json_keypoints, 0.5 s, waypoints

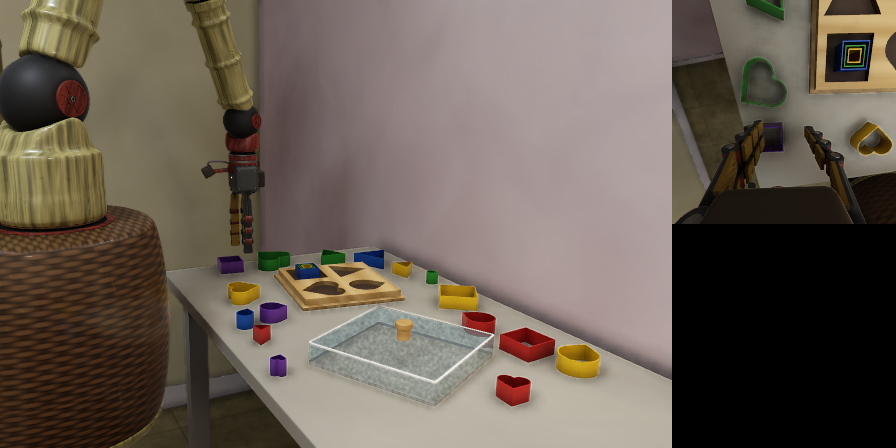R 470 275 77, 0 -1 -100, -18 -98 1, 66. Base. Camera -90 -1054 446, 51 83 -22, 86 -52 2
{"arm": {"points": [470.0, 276.1, 197.4, 478.0, 317.4, 77.1, 462.5, 233.2, 77.7]}, "base": [0.0, 0.0, 0.000]}

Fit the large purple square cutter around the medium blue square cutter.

{"arm": {"points": [448.7, 307.9, 183.7, 456.2, 350.1, 63.7, 440.6, 265.9, 63.7]}, "base": [-0.1, -0.2, 0.000]}
